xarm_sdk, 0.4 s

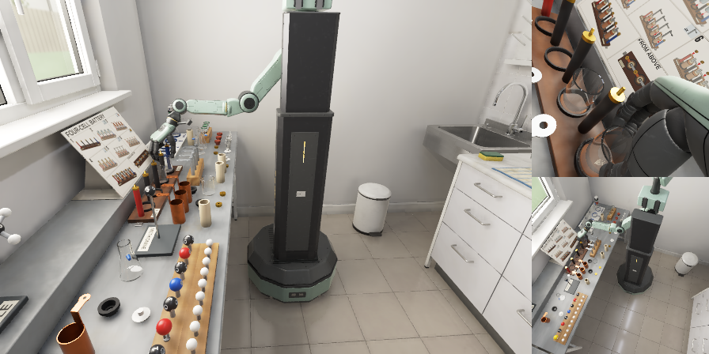R -102 685 102, 1 0 -100, -65 76 0, 50, tips 20 20 149, 31 89 150, 9 90 150, -13 52 67. Base. Camera -1435 254 627, 90 -5 -44, -5 -100 1
arm.set_servo_cartesian([-101.8, 685.2, 101.5, -179.9, 0.4, -139.2])
arm.set_gripper_position(368)
arm.move_thumb(19.9, 20.1, 148.7)
arm.move_index(31.4, 88.8, 149.8)
arm.move_middle(8.6, 89.5, 150.0)
arm.move_ring(-13.4, 52.2, 66.9)
base.move(0.0, 0.0, 0.0)

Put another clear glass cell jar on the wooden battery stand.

arm.set_servo_cartesian([-101.9, 686.1, 92.1, -180.1, 0.5, -139.2])
arm.set_gripper_position(258)
arm.move_thumb(21.7, 44.1, 144.6)
arm.move_index(30.0, 77.3, 147.7)
arm.move_middle(8.2, 77.0, 146.7)
arm.move_ring(-13.4, 52.3, 66.9)
base.move(0.1, 0.0, 0.0)
